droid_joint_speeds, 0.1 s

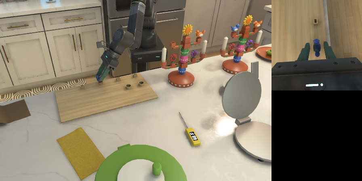R joints 22 44 90 -53 37 -82, 558 -354 975, 12 -56 -82, -98 -21 0, 39. Torso joints 488. Base. Camera 1571 -359 1613, -79 15 -59, 18 98 0

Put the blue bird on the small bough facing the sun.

[0.00, 0.09, 0.04, -0.15, -0.07, 0.18, 0.64, 0.000, 0.000, 0.000, 0.00]
